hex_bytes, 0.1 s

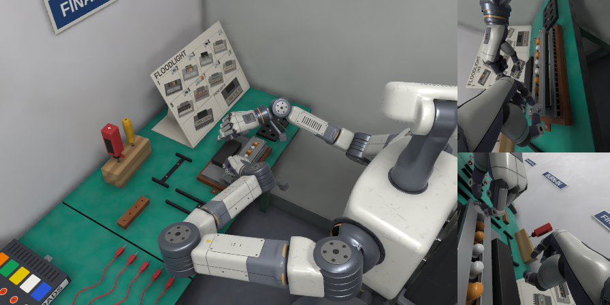R -15 966 995, -68 73 8, -64 -53 -55, 15, tips 15 26 124, 15 68 125, 6 44 74, -10 40 66, -21 39 59. L 9 1007 843, -50 86 13, -2 14 -99, 8, tips 18 -30 107, 19 -62 108, 6 -44 69, -10 -41 60, -21 -40 55. Base. Camera 1068, 0 72 69, 100 0 0

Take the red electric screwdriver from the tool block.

800800800800800800D99800800800800800800800800800800800800800800800800800800800800800EC48008008008008008008008008008007FF80F800800800800800800
